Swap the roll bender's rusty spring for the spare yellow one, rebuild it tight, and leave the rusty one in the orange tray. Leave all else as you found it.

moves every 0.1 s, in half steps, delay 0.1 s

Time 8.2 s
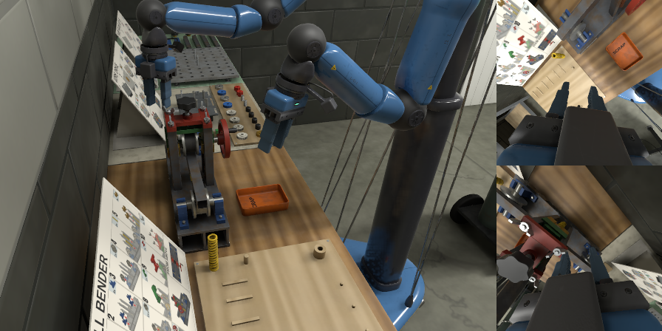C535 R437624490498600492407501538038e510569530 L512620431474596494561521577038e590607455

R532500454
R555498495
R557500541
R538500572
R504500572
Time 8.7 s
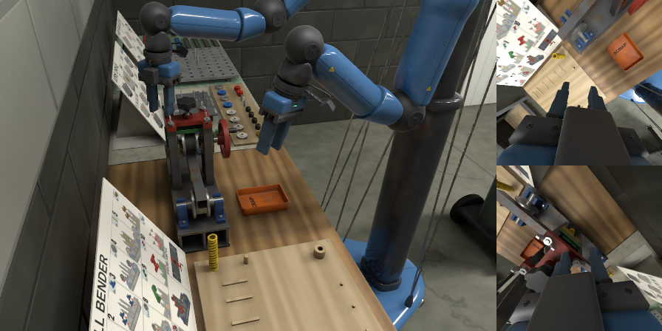C535 R444624483497600492407500538038e515574528 L511621430474596494561521577038e590608455

R466500545
R446502498
R443502459
R471500433
R506498429
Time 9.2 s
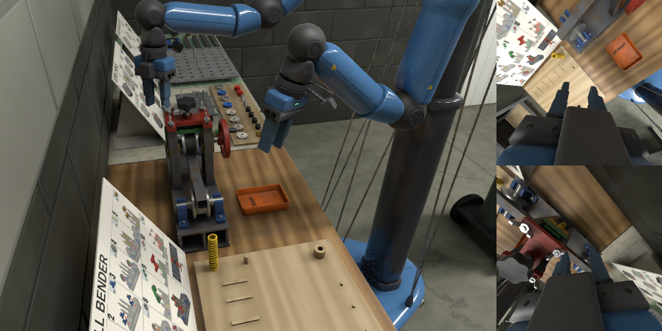C535 R437625489498600492407501538038e509568529 L511620431474596494561521577038e590607455

R540498463
R559496506
R553498549
R534500574
R496502568
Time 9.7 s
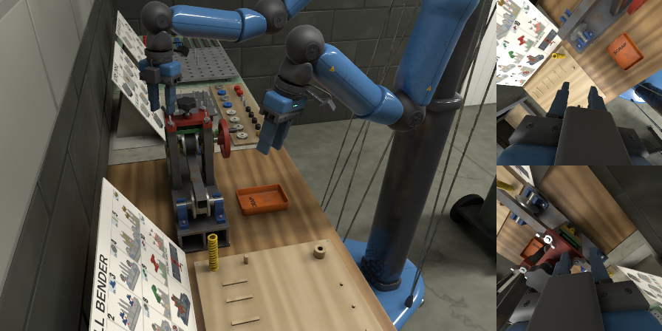C535 R444624483497600492407500538038e515575528 L511621430474596494561521577038e590608455

R462502541
R447502494
R448502453
R475498431
R509496431
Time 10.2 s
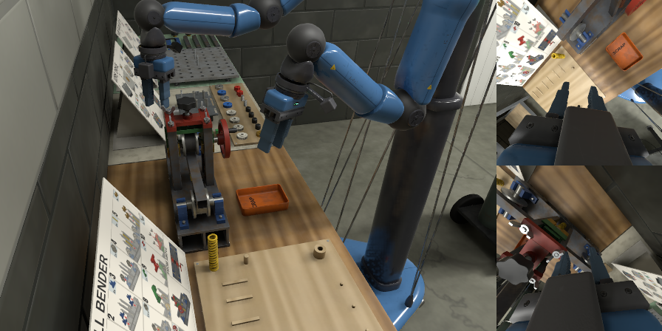C535 R437625489498600492407501538038e509568529 L511620431474596494561521577038e590607455

R540500466
R557500507
R553500549
R532500576
R498502570
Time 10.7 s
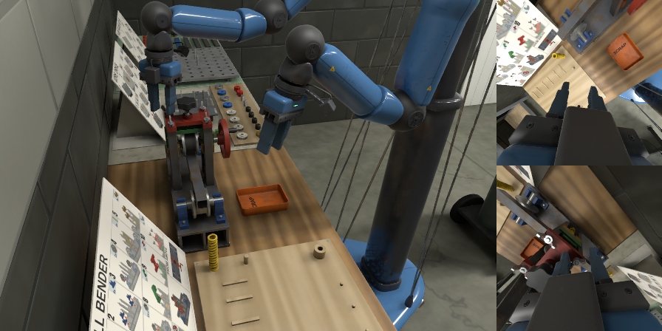C535 R444624483497600492407500538038e515575528 L511621430474596494561521577038e590608455

R462502541
R449502498
R447502457
R471500435
R506498431
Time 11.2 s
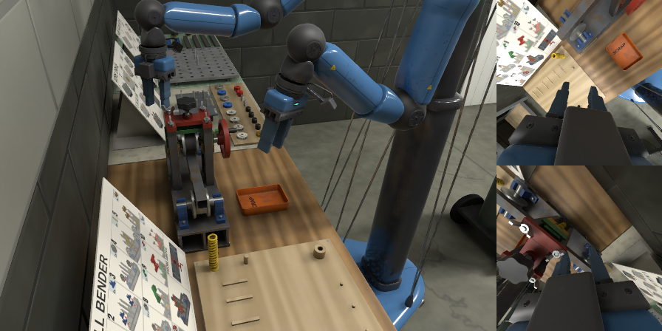C535 R437624489498600492407501538038e509568529 L511620431474596494561521577038e590607455

R537500461
R555498500
R552500537
R532500564
R513502567
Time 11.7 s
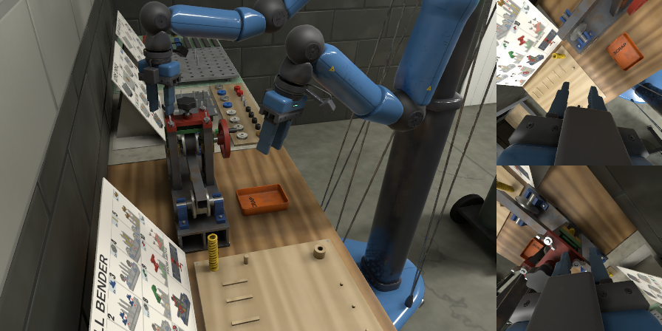C535 R444624482497600492407500538038e515574527 L511621430474596494561521577038e590608455

R504502538
R500502506504500498488
R501502480507500498500
R503502469508500497500
R508502467511500496500
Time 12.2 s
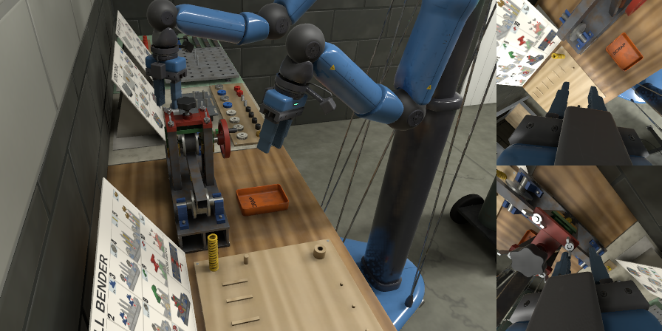C535 R446624490498600494408500538038e516577530 L511620431474596494561521577038e590607455

R507500474
R504498490503500500500
R500498500501500498474
hold
hold
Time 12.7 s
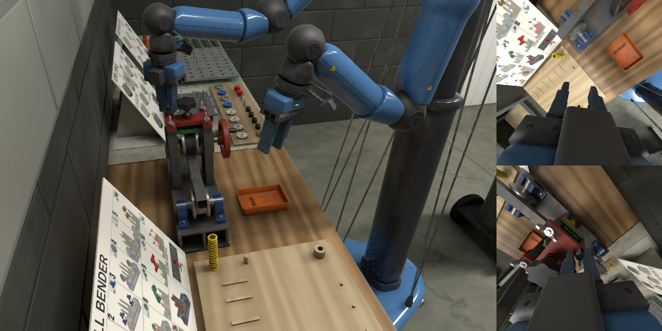C535 R447625484500600500408500538016e515572526 L511620431474596494561521577038e590608455

hold
R500500500500482500500
R499500502500442500500
R499498502500414500500
R500498500500408500500
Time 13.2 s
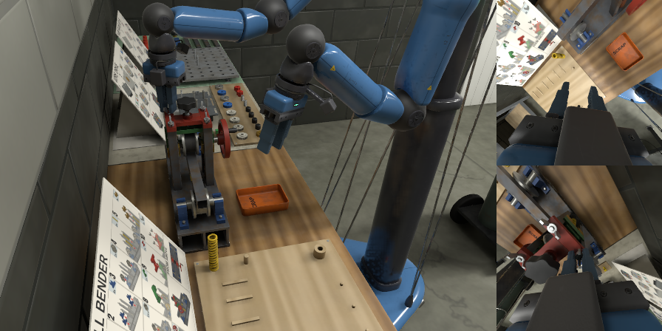C535 R447624484500600500402500518015e515572525 L511620431474596494561521577038e590607455

R500498500500406500500
R500496500500404500500
R500496500500406500500
R500496500500406500500
R502494501500424500500
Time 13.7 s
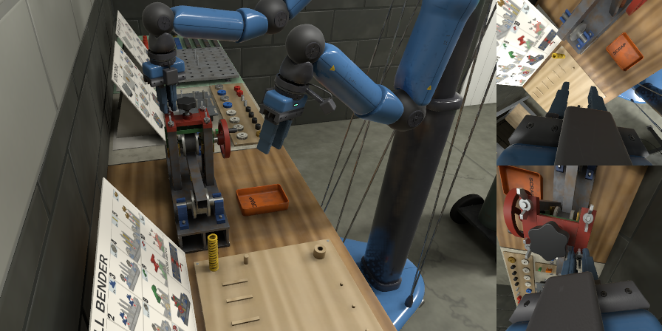C535 R446624484500600500425500434015e515572525 L511620431474596494561521577038e590608455

R502482501500462500500
R500474500
R500470500
R500474500500500500500
hold
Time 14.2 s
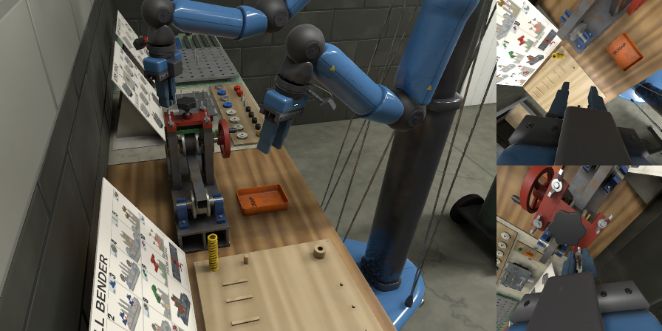C535 R446619484500600500452500412015e514572525 L511620431474596494561521577038e590607455

hold
hold
hold
R505498510500508500500 L486498507
R509498521500518500500 L471494515
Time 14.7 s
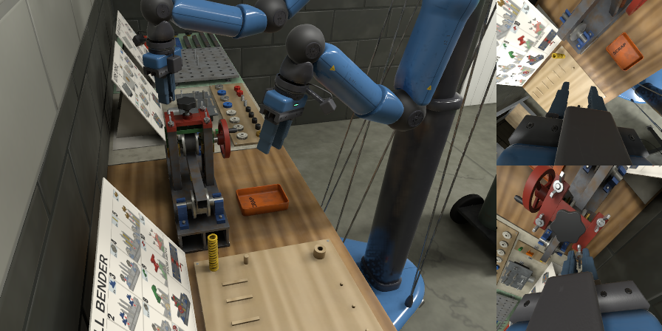C535 R446618484500600500452500412015e514571525 L511620431474596494561521577038e590608455

R511500539500534500500 L445488527503500500500
R517500557500550500500 L423486539506500500500
R524504573499564502500 L407484546507500498500
R536510584497574500500 L399482550508502497500
R555526583495570503500 L400482551508502494500
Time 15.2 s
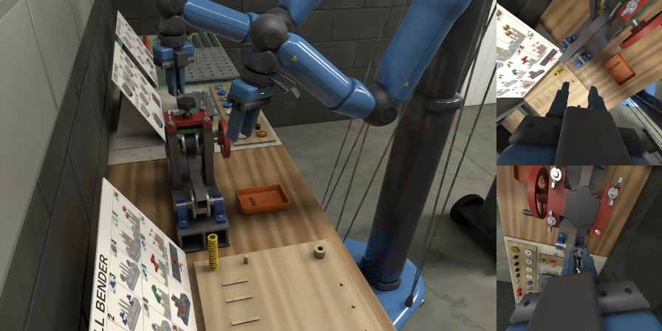C535 R452618499498600499418498443015e519581533 L491617440476597498561517577038e575604454

R572544573495558506500 L401482550508500491500
R584558562499548502500 L402482552509500484500
R586562556501542496500 L403484554508502478500
R586564553504540493500 L409488556504502483500
R585566552502538491500 L420494555504500490500
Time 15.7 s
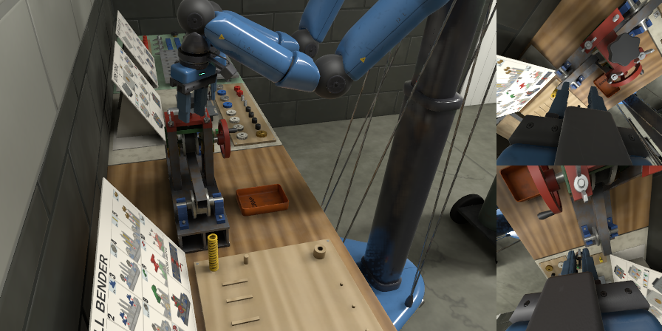C535 R473632517496600498401496490015e541600548 L464613455491599505563502577038e545588455

R583566554502538494500 L442496542501500496500
R585564555501538498500 L466496526
R585566552500536500500 L487498512
R583568548500532500500
R575576544501524498500 L503498497502500501500
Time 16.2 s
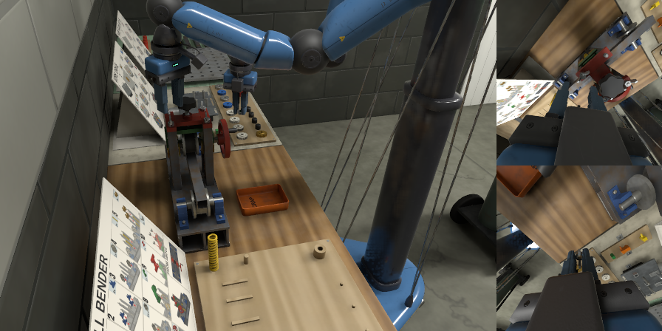C535 R496650532499600500404500526015e566608559 L452612464495600505563499577038e533576460

R567586542501518498500
R559594538500510500500
R554598536500504500500
R549594532
R545586528
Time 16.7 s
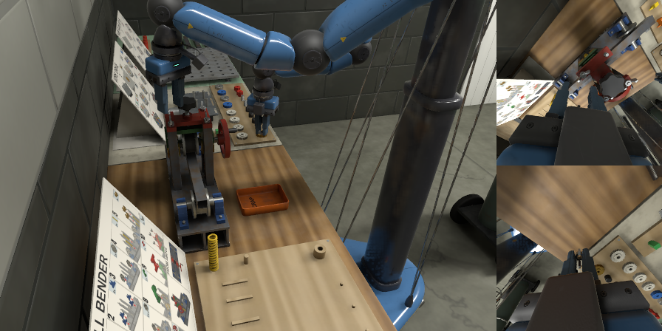C535 R513676543501600500407500538015e587608567 L452612463494600506563499577038e533576459

R533562520
R521536513
R510516506 L500500500
hold
hold
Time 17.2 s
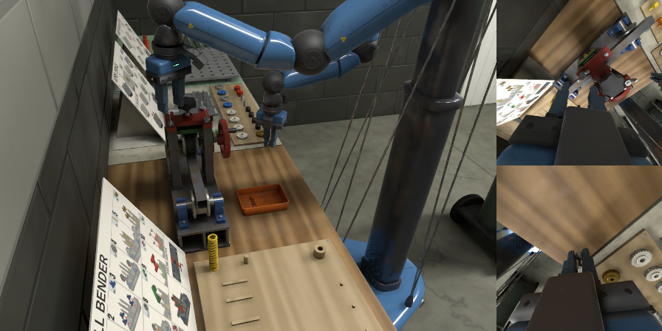C535 R520688547500600500407500538015e593607568 L453612463494600506563499577038e533576459

R500510500 L486502498
R500522500 L470506498
R500526500499500502500 L451512495
R500524500 L441522494
R498514499 L461534496
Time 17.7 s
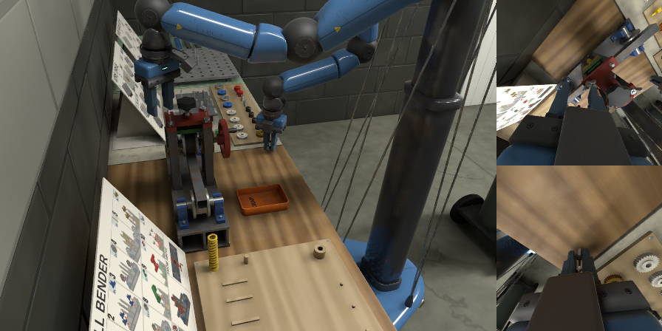C535 R520693547500600500407500538015e592607568 L444615463495600506563499577038e528570459

R500504500500500500513 L486542498
L497538500
L503530497
L525518477
R498500499 L548506460
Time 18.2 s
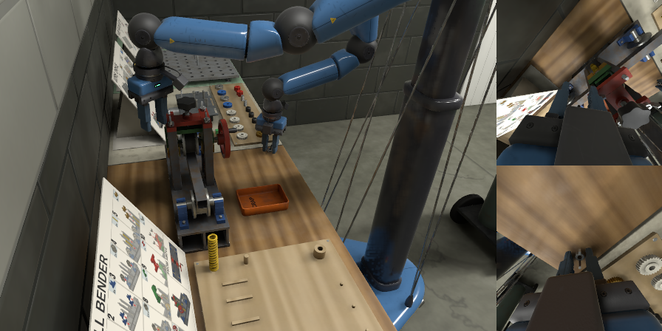C535 R520694547500600500407500538028e592607568 L442624461494600506563499577038e525564459

L558500479
R501496498 L556500512
R503482500 L526500546
R502466501 L489500565
R497440503 L454498556
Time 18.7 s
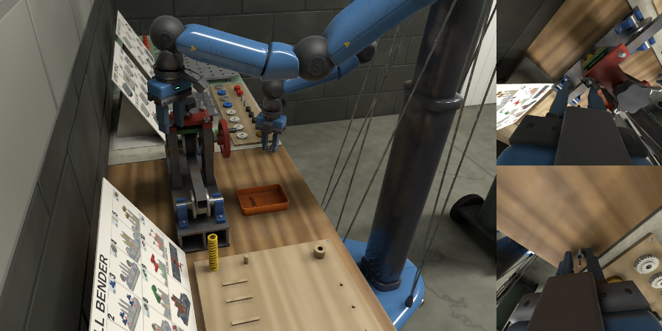C535 R520691546500600500407500538028e592607568 L452625462494600506563499578038e535579458

R490416502 L430498535
R472402499499500504500 L443500496
R454398498499500507510 L469500457
R446398495498500509500 L508498438
R440400493496500510500 L547498437
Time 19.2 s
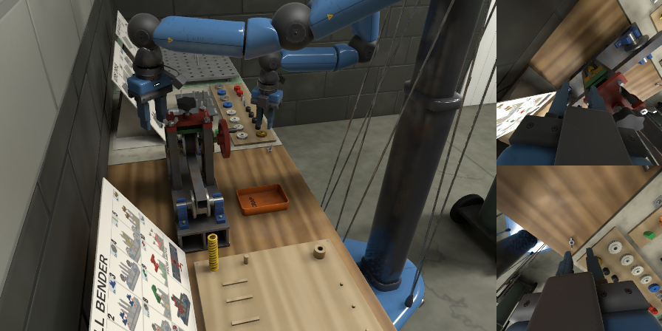C535 R512667547495600499407496538028e594607568 L440625464495600506563499577039e524563460

R437402493498500511500 L566500464
R436400495498500511500 L565500501
R435400499497500513500 L536500541
R432402502497500513500 L496500565
R436410500496500510500 L458500561
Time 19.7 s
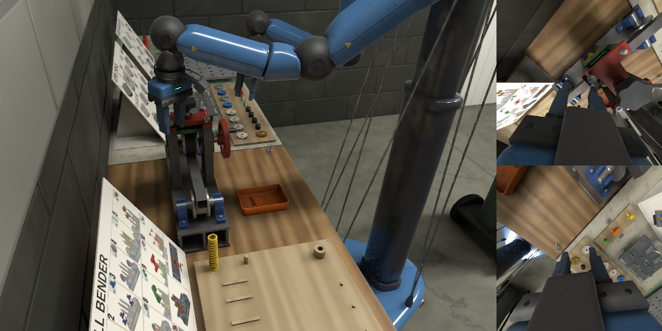C535 R495639545484599496408486538038e580608564 L453624462494600506563499578038e535579458

R440418499498500509500 L435500541
R452436498498502509500 L441500504
R469456497498502509500 L462500464
R487476497 L501498440
L542496436
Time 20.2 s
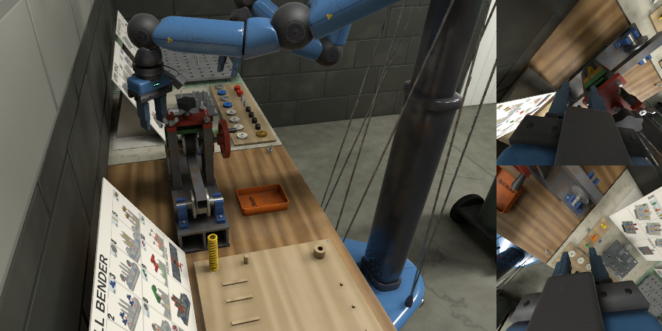C535 R482621546475597494410480539038e564607561 L440625464495600506564499577038e524562460

L565500459
R503498500 L569500494
L542500534
L504500562
L465502562
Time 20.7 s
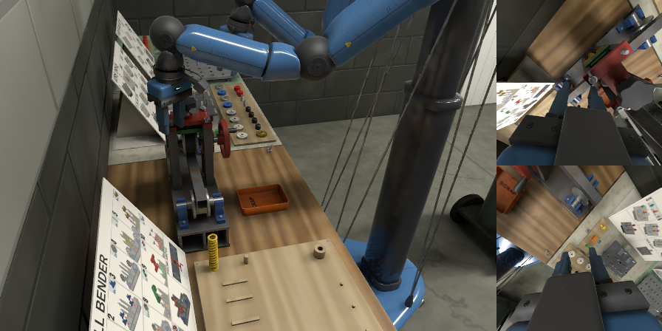C535 R482620545475597494410479539038e563607561 L452624461493600506563500578038e535578458

L435502547
L438498510
L460498470
L496498444
L536498434
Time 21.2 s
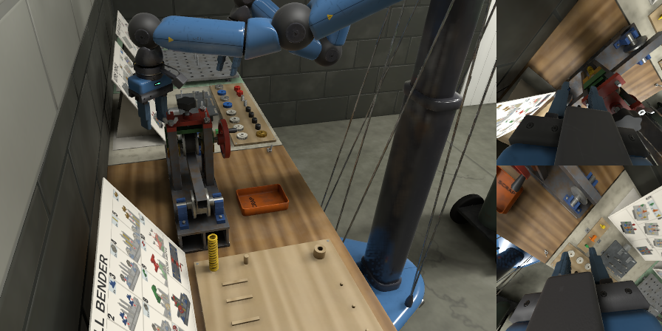C535 R482621546475597494410480539038e563607561 L440625465495600506564499577039e524563461

L563500454
L570500489
L546500529
L510500559
L473502561
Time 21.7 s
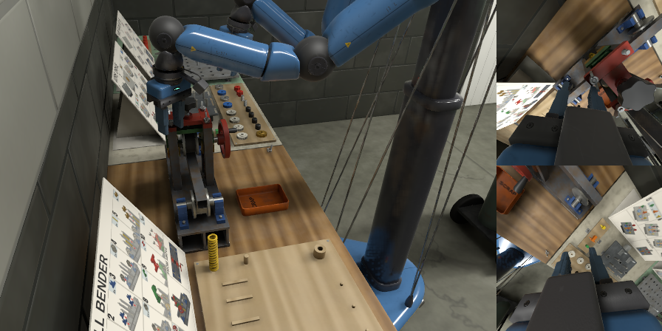C535 R482621545475597494410479539038e563607561 L452624460493600506563500578038e535578458

L441500547
L448500524
L478500507500500500488
L508500497498500499500
L527498494495500496500
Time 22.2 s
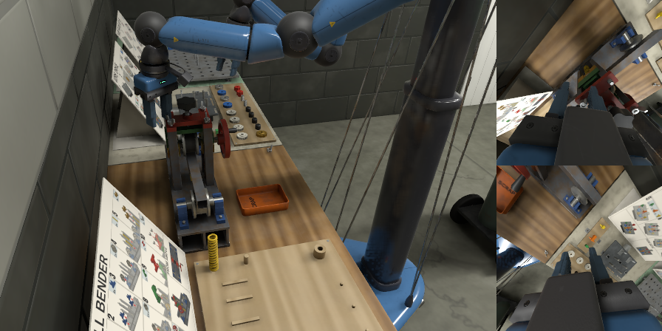C535 R482621546475597494410480539038e563607561 L443625469495600505564499577038e527567462

L535500493494500495500
L536502492492500491500
L528502492
L511498496498500499474
hold
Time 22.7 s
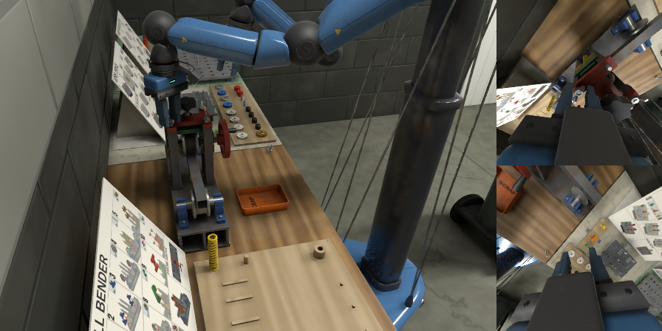C535 R482621545475597494410479539038e563607561 L451625467500600501563500577019e530572463

hold
hold
L499500502500498500500
L499500502500466500500
L499500502500422500500
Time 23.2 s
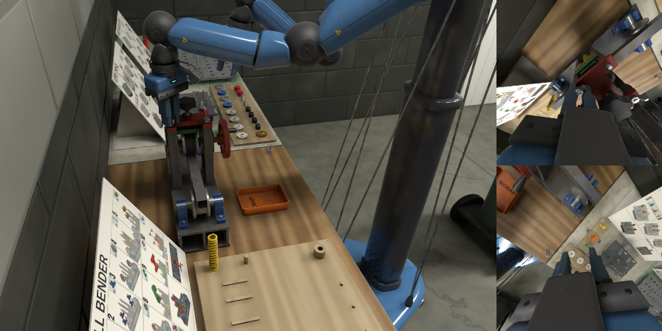C535 R482621545475597494410479539038e563607561 L451625467500600501560500580015e530573463

L499498502501398498500
L499498502501394498500
L499498502500392500500
L499496502500392500500
L499496502500392500500
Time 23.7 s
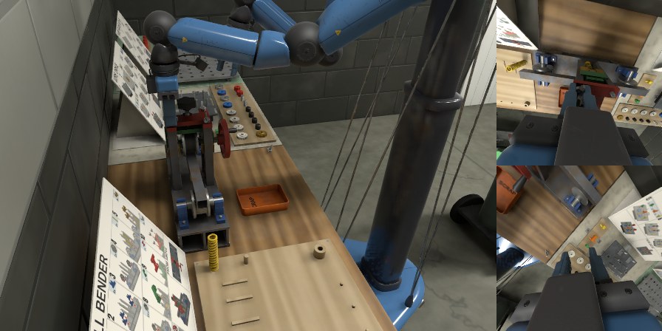C535 R482621545475597494410479539038e563607561 L451625467500600500467500594015e530573463

L499496502500392500500
L499496502500392500500
L499496502500392500500
L499496502502390501500
L499498502502390501500
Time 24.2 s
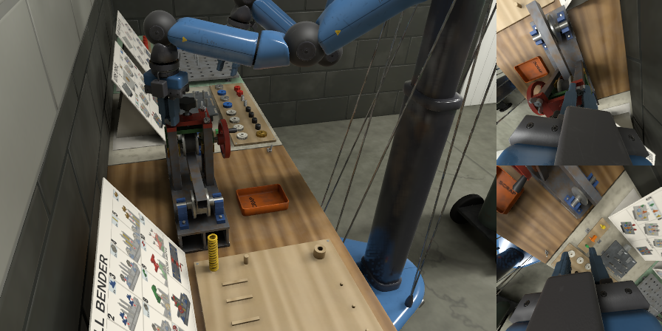C535 R482621545475597494410479539038e563607561 L451625467500600500402500519015e530573463

L499498502501392498500
L499498502500392500500
L499498502500390500500
L499498502502392501500
L499490502500426500500
